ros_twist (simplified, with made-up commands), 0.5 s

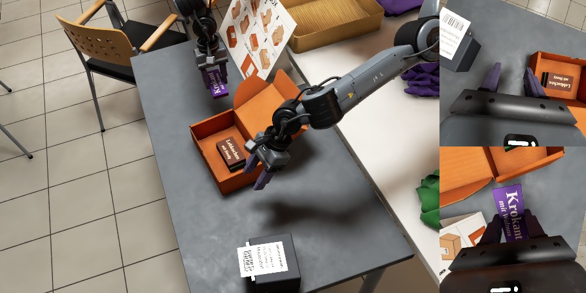R 388 -337 140, 10 10 -99, 71 -71 0, 49. L 669 -59 145, 40 -30 -87, -60 -80 0, 50. Base. Camera 1182 242 1052, -49 -38 -79, -48 87 -11

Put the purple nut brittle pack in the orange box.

right_twist: {linear: {x: 0.184, y: 0.149, z: -0.016}, angular: {x: 0.00, y: -0.01, z: 0.16}}
right_gripper: {position: 0.046}
left_twist: {linear: {x: 0.000, y: 0.000, z: 0.000}, angular: {x: 0.00, y: 0.00, z: 0.00}}
left_gripper: {position: 0.050}
cmd_vel: {linear: {x: 0.000, y: 0.000}, angular: {z: 0.000}}
